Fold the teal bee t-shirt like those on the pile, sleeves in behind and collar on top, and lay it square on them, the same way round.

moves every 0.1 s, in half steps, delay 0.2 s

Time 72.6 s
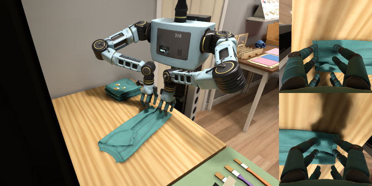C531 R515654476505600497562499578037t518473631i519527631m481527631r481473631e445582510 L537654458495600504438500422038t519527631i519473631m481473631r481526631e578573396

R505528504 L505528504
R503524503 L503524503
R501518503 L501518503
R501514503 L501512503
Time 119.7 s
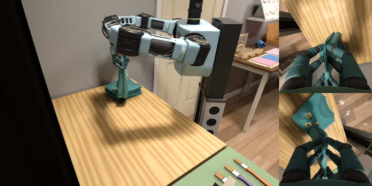C531 R475598522526597498596475511002t517487630i519506631m481505631r481485631e510554581 L478598492524597507404525491001t519508631i519491632m481493631r481511631e491546416

R506492561502476494500e517480520 L530492567502476494500
R506492561502476494500e516478518 L530492567503476493500
R506494561503476493500e520476519 L528494566503476493500
R507494560503476493500e519474517 L530496567502478494500
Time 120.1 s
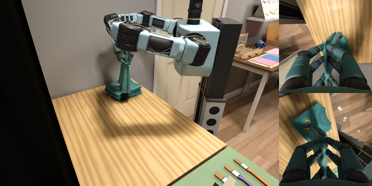C531 R476597533529596503592471525002t518487630i519506631m481505631r481486631e513550586 L483597504527596511407529477001t519508631i519491632m481493632r481511631e490545425

R508496558502476494500e518474514 L533496566502478494500
R511496557504476495500e520476515 L535498567504476495500
R515498556504476495500e522476516 L538498564504476495500
R518498555505476493500e522480516 L538500564504476495500
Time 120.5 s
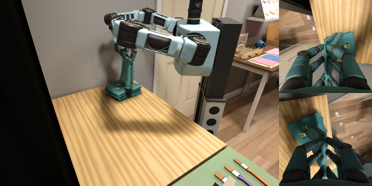C531 R476596543532595508588468536002t518487630i519506631m481505631r481486631e516546588 L487596515529595515411532467001t519508631i519491632m481493632r481511631e490544431

R521500552505476493500e522482516 L541500563505476493500
R522500551505476493500e523484517 L542502564505476493500
R523502547504476495500t500524487e523486517 L546502561505476493500
R524502545504478495500e524492519 L546502556506478496500
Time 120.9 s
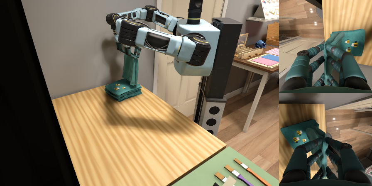C531 R480597554533593516579463549002t518487630i519506632m481505631r481486631e522542593 L495597529529593522419536453001t518508631i519491632m481493632r481510631e491544441

R527504540504480495500e523498518 L543504551506480496500
R526506535504482495500 L540508543504484495500
R527510529 L535510535504490495500
R525512524502494496500 L529512528
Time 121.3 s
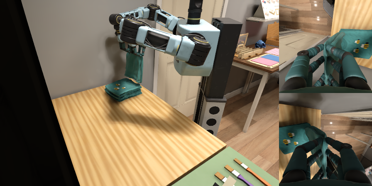C531 R484597561534592521572461557002t519487630i519506632m481505631r481486631e525541595 L502597538529592527426539445001t518508631i519491632m481493632r481510631e493544446

R522512520502498496500 L522512520
R518510514 L520510515503500499500
R515506511503500499500 L513506510
R511504505 L511504505
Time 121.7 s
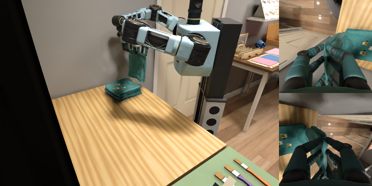C531 R487600566535591523569459559002t519487630i519506632m481505631r481486631e529542599 L506600543529591529428541444001t518507631i519491632m481493632r481510631e494546450

R507500503501500498500 L506502501
L504502500501498498500
L503500499
hold
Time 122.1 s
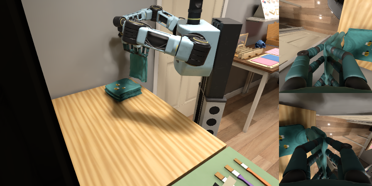C531 R489600568535591524569458559002t519487630i519506632m481505631r481486631e531543600 L508601545530591530429542444001t518507631i519491632m481493632r481510631e494546452

hold
hold
R502498496
R502498494 L502498494
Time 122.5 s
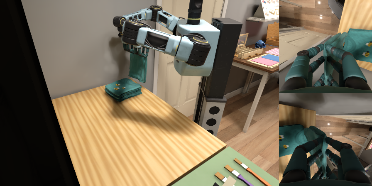C531 R489600568535590524569458559002t519487630i519506632m481505631r481486631e531543600 L508601545530590530429542444001t518507631i519491632m481493632r481510631e494547452

hold
hold
hold
hold
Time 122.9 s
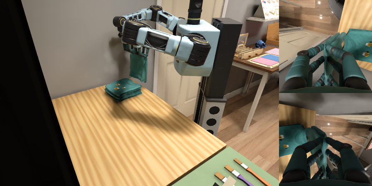C531 R489600567535590524569458559002t519487630i519506632m481505631r481486631e530543600 L508601545530590530429542444001t518507631i519491632m481493632r481510631e494547451

hold
hold
hold
hold
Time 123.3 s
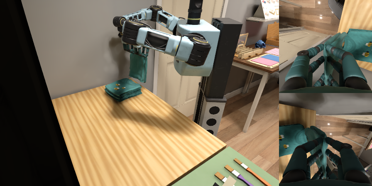C531 R489600567535590524569458559002t519487630i519506632m481505631r481486631e530543600 L508601545530590530429542444001t518507631i519491632m481493632r481510631e494547451

hold
hold
hold
hold
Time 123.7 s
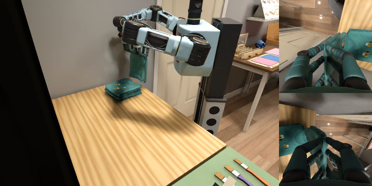C531 R489600567535590524569458559002t519487630i519506632m481505631r481486631e530543600 L508601545530590530429542444001t518507631i519491632m481493632r481510631e494547451

hold
hold
hold
R505500498 L505500498
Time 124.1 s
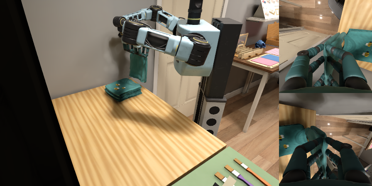C531 R489600567535590524569458559002t519487630i519506632m481505631r481486631e530543600 L508601545530590530429542444001t518507631i519491632m481493632r481510631e494547451

R507502499502498501500 L507502499
R509506499 L509504499
R510508502 L511508500
R513512501 L513512501
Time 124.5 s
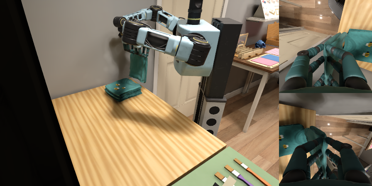C531 R490601567535590524569458559002t519487630i519506632m481505631r481486631e531543600 L508601545530590530429542444001t518507631i519491632m481493632r481510631e494547451

R513518501 L513518499
R509522495 L507522494
R501524487 L499524487
R491520481 L489520480e494504489
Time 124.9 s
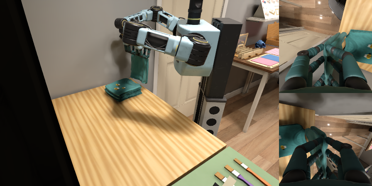C531 R491604568535590525569457559002t519487630i519506632m481505631r481486631e532544601 L510604545530590530429542444001t518507631i519491632m481493632r481510631e494548452

R482514477 L483514478
R476506475 L478506475
R476502475 L476504475499500502500
R476500475 L476502475
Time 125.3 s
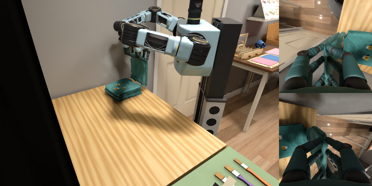C531 R489607565535590525568457559002t519487630i519506632m481505631r481486631e529545600 L508607542530590530429543444001t518507631i519491632m481493632r481510631e493548450

R475500476 L475500476
R475500476 L475500476
R475500476 L473498476
R476500475 L473500476
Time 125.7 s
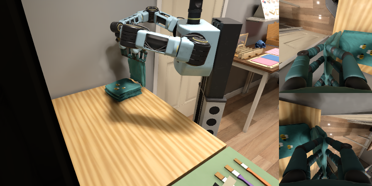C531 R484608561535590525568457559002t519487630i519506632m481505631r481486631e524544596 L503608538530591530429542444001t518507631i519491632m481493632r481510631e492549446

R476502475499500502500 L476502475
R475504476 L476506475
R477508477 L477510477499500502500
R479512478497500503500 L479514478
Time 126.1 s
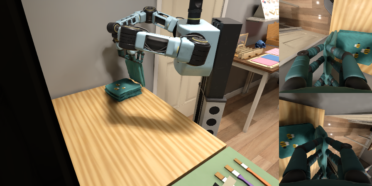C531 R480608557535590524569458559002t519487630i519506632m481505631r481486631e520544591 L498608534530591530429542444001t518507631i519491632m481493632r481510631e490550442

R481516479 L480516481499500502500
R480520481 L480518481499500502500e498504490
R482522481499498502500 L480520481498500504500
R482522481498498504500 L482522481
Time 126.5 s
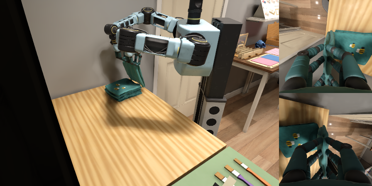C531 R475611553534591523569459559002t519487630i519506632m481505631r481486631e515546587 L494611531529591529428541444001t518507631i519491632m481493632r481510631e490552439

R484522482 L484524482
R484522482498500504500 L484524482497500501500
R484524482 L484524482497498503500
R484526482498500504500 L484524482
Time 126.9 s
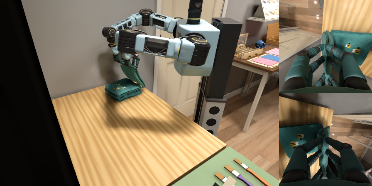C531 R471615550533592522569460560002t519487630i519506632m481505631r481486631e512548584 L490615528528592528428539443001t518507631i519491632m481493632r481510631e489553438

R486524483 L484524482
R484522482 L484524482499500502500
R484522482497500503500 L484524482498500504500
R483522484 L484524482
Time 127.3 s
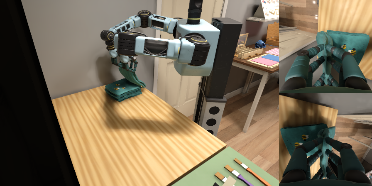C531 R468620547532592522570462560002t519487630i519506632m481505631r481486631e510550581 L487620525527592527428538442001t518508631i519491632m481493631r481510631e489555436

R483524484 L484522482
R484524482498500504500 L482522481499500502500
R484522482e485508474 L482522481497500503500
R484522482 L484524482
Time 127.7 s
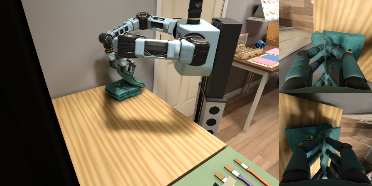C531 R465624545531593520571463561002t519487630i519506632m481505631r481486631e508552578 L484624522525593527427537442001t518508631i519491632m481493631r481510631e489557435

R483524484498498504500 L485524485
R485524485 L485524485499500502500e500510496
R485524485498500504500 L483524484498500504500e500504500
R486524483 L484524482
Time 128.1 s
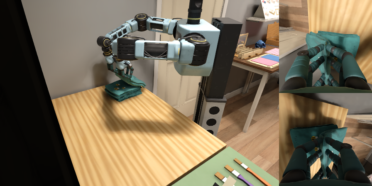C531 R461629542529594520571465561002t519487630i519506631m481505631r481486631e505555573 L480629519525594525427535442001t518508631i519491632m481493631r481510631e488559434

R484524482497500503500 L484524482498498504500
R483522484 L484524482
R484524482 L483524484
R483524484498500504500 L483524484499500502500
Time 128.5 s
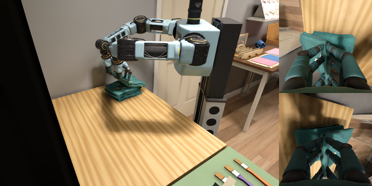C531 R458633539529594518571466561002t519487630i519506631m481505631r481486631e504557570 L477633517523594525426533441001t518508631i519491632m481493631r481511631e488560433

R484524482 L483524484497500503500
R483522484498500504500 L484524482
R484522482 L484522482497500503500
R484522482498500504500 L482522481
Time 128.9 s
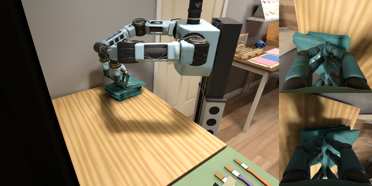C531 R455637537527595518572468561002t519487630i519506631m481505631r481486631e502561566 L474637514522595524426532441001t518508631i519491632m481493631r481511631e488562433

R484522482 L484522482498500504500
R485520485498498504500 L485520485
R487518486 L487518486
R489514489 L488514488499500502500
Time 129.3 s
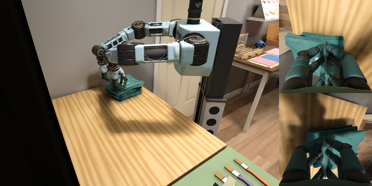C531 R451642533526595517572469562002t519487630i519506631m481505631r481486631e501565559 L470642511521595522425530441001t518508631i519491632m481493631r481511631e488565432

R491510490499500502500 L489510489
R494506493 L492506492
R498504495 L496504494
R499504497499500502500
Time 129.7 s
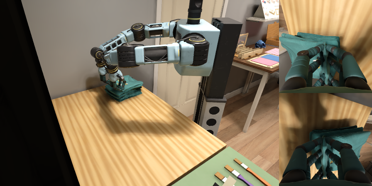C531 R449644532525595516572470562002t519487630i519506631m481505631r481485631e500567556 L468644509520595522425529441001t518508631i519491632m481493631r481511631e488566432

hold
R503500499
L503500499
hold
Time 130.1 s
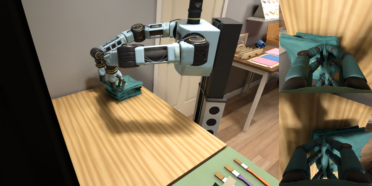C531 R448645531525595516573471562002t519487630i519506631m481505631r481485631e500568555 L467645509520595522425529441001t518508631i519491632m481493631r481511631e488567432

hold
hold
L502500501
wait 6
L501500498
R501500498 L499500497
R499502497500500500500 L497502497
R498502495501500498500 L496502494501498498500
R496502494502500496500 L494504493502498496500
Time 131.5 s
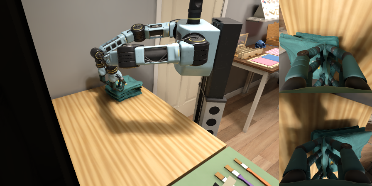C531 R448645531525596516573471562002t519487630i519506631m481505631r481485631e500568555 L467645509520595522425529441001t518508631i519491632m481493631r481511631e488567432

R494504493 L492504492503500497500
R494504493503500497500 L493504491503500497500
R496506494503500497500 L493504491503500497500
R498504495 L495504491
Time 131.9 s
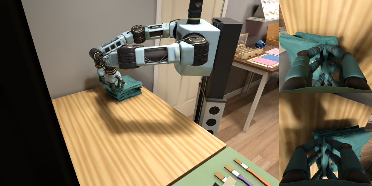C531 R447645531527595517572469562002t519487630i519506631m481505631r481485631e500569551 L466645508521595523426531441001t518508631i519491632m481493631r481511631e489568431

R498504495501498498500 L496504494501500498500
L497502497
hold
R503500499 L501500498
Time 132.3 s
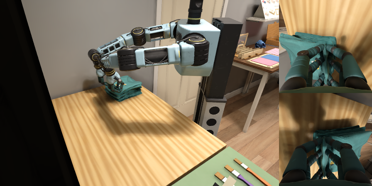C531 R446646530528594518572467561002t519487630i519506631m481505631r481485631e500572545 L465646507523594525426533441001t518508631i519491632m481493631r481511631e489569430

R504500500
hold
hold
hold
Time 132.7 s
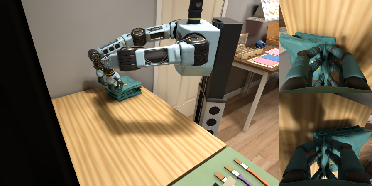C531 R446646530529594518571466562002t519487630i519506631m481505631r481485631e500572544 L465646507523594525426534441001t518508631i519491632m481493631r481511632e489569430

hold
R503500499 L500498500
R503498499t500518491i500473481m500474481r500528484 L500496500t500483490i500529481m500528481r500471482
R503494499t500501498i500497495m500498495r500508496 L500492500t500502498i500506495m500504495r500494495
R503492499t500486501i500520500m500521500r500488500 L501490498t500519500i500483499m500482499r500515499
R503492499t500482501i500525500m500526500r500483501 L503490499t500523501i500478500m500477500r500521500
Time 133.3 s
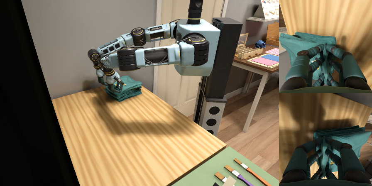C531 R446646530529594518571466562002t519487630i519506631m481505631r481485631e500572544 L465646507523594525426534441001t518508631i519491632m481493631r481511631e489569431

R504492500t500481501i500528500m500527500r500480501 L503490499t500522501i500474500m500475500r500523500
Rt500491500i500515500m500515500r500489500 Lt500510500i500487500m500486500r500513500
Rt500498500i500505500m500505500r500496500 Lt500502500m500495500r500504500
Ri500499500m500499500 Li500501500
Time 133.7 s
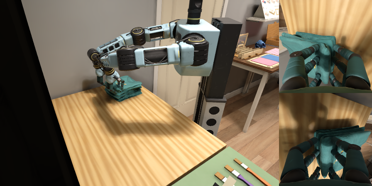C531 R446645529529594518571466562039t519471631i519526631m481526631r481473631e500571545 L464644507523594525426533441039t518529631i519474631m481474631r481527631e488568430

Rr500501500
Lm500501500r500499500
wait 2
R504496500
R503494499499502502500 L501496498
R500490496 L498492495499500502500
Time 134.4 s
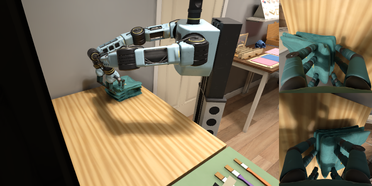C531 R446644530529594518571466562045t519469631i519531631m481531631r481469631e500571545 L464644507523594525426533441045t518531631i519469631m481469631r481531631e488568430

R496484494496502505500 L495486491496500505500
R493478491495500507500 L491478490495498507500
R491470490494500508500 L489470489492498508500
R493464491492500509500 L489464489492500509500
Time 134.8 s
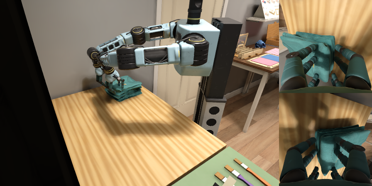C531 R445642528527595516572469562045t519469631i519531631m481531631r481469631e500569546 L463642506521595523426531440045t518531631i519469631m481469631r481531631e488566429

R494458493491502511500 L491460490492500509500
R498456495491502511500 L494458493492500509500
R499454497492502509500 L497456497492500509500
R501456498492500509500 L499456497491500511500
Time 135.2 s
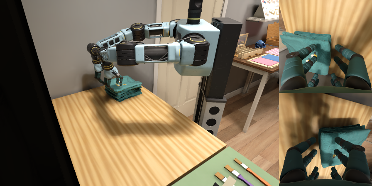C531 R443636527521597512574476562045t519469631i519531631m481531631r481469631e499565550 L461636504516597519425525439045t518531631i519469631m481469631r481531631e488563429

R503460499492500508500 L501460498492500509500e502468505
R503464499494500508500 L501466498492500508500e503468508
R503472499495500507500 L503474499495500507500e501478507
R503482499 L503482499
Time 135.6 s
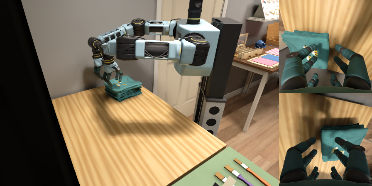C531 R443629527516598508576483563045t519469631i519531631m481531631r481469631e500560557 L461629503510598514424517438045t518531631i519469631m481469631r481531631e488557429

R503490499497500501500 L503490499
hold
hold
hold
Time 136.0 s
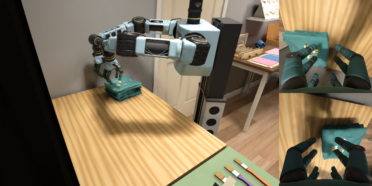C531 R442626526513599505576486564045t519469631i519531631m481531631r481469631e501557560 L461626503508599512423514438045t518531631i519469631m481469631r481531631e488554429

L503498499
hold
R504500502
R506500502 L503498499
hold
R504498502
hold
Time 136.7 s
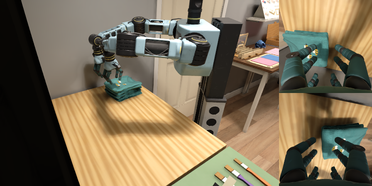C531 R443626527514599505576486564045t519469631i519531631m481531631r481469631e501557561 L461626503508599512423514438045t518531631i519469631m481469631r481531631e488554429

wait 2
R503498497t500488500i500512500m500512500r500488500 L504498495t500512500i500488500m500488500r500512500
R505496493499502502500t500476500i500524500m500524500r500476500 L504496491t500524500i500476500m500476500r500524500
R505494489t500469501i500530501m500530501r500470501 L508494482497502501500t500533500i500470501m500470501r500530501
R506492485t500478500i500524500r500476500 L509492473i500476500r500524500
R507488479499502502500t500487499i500517499m500517499r500483499 L513490464497504501500i500483499m500483499r500517499
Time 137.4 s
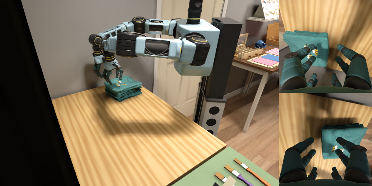C531 R443626526513599505576486563064t519459631i519539631m481539631r481460632e501557561 L461626503508599512423514438064t518541632i519461631m481461631r481539631e488553428

R509486473501504503500t500494499 L513488455499506502500
R510484467500506504500 L516484446497508503500
R511484463498506504500 L519482441497508503500e509480449
R511480459498506504500 L520482437497508503500e512478446
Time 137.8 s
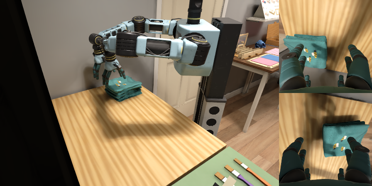C531 R443624522512599505578488562112t519435631i519565631m481565631r481434631e501556560 L463624496507599511421512440112t518566631i519435631m481435631r481565631e489551420

R512478457498506504500 L519482434497508503500e515480445
R513478455498506504500 L520482432495508502500
R513478455498506506500 L520482432495508502500
R513478455498506506500 L519482434495510502500
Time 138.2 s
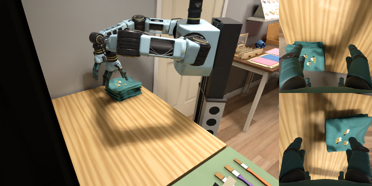C531 R445621515510599504580490559112t519434631i519566631m481566631r481433631e501554558 L466621485505599509418509443112t518566631i519434631m481434631r481566631e492547410

R513478455498506506500 L521482435496510500500
R513478455498506504500 L519482434496508500500
R513478455498506504500 L519482434495508502500e527490446
R513478455498506504500 L519482434497508503500e531488448
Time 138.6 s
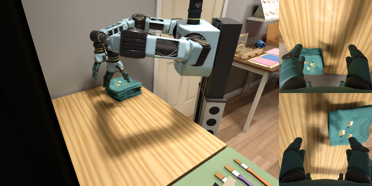C531 R446618508507600503582493556112t519434631i519566631m481566631r481433631e501552556 L468619474504600506415507447112t518566631i519434631m481434631r481566631e495546402

R513478455498506504500 L521482435497510503500
R513478455498508504500 L521484435495508502500
R512478457498508506500 L520482437495508502500
R511480459498506506500 L520482437495508502500
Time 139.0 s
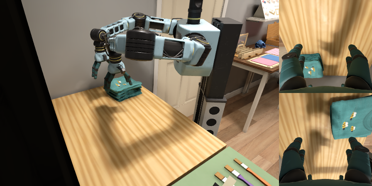C531 R448613499505600502585495553112t519434631i519566631m481566631r481433631e500550551 L472615461503600504412504452112t518566631i519434631m481434631r481566631e502544389

R512482462498506504500 L520482439495508502500
R510482465498504504500 L517484444497508503500
R510484472498504504500 L515486450497506501500
R508488477 L514488458497506501500
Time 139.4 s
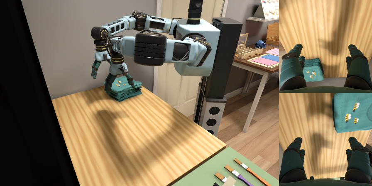C531 R450610491502600501587498549112t519434631i519566631m481566631r481433631e500548547 L475612449501600502410502457112t518566631i519434631m481434631r481566631e510545380

R507490483499502502500 L511490468
R505492489499502502500 L509492478497504501500
R505494493 L506494485e509496495
R503496497 L505496493
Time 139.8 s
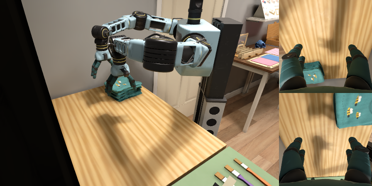C531 R451608487501600500588499548112t519434631i519566631m481566631r481433631e500547545 L477610442500600501409500459112t518566631i519434631m481434631r481566631e514546376

hold
hold
hold
hold
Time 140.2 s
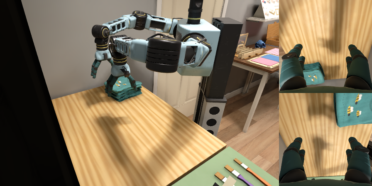C531 R451607486500600500588500547112t519434631i519566631m481566631r481433631e500547545 L478610440500600500408500460112t518566631i519434631m481434631r481566631e516546374

hold
R503500503 L503498503
hold
hold
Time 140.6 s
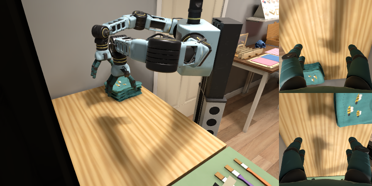C531 R451608486500600500588500547112t519434631i519566631m481566631r481433631e500547545 L478610440500600500408500460112t518566631i519434631m481434631r481566631e516546374

L501500503
hold
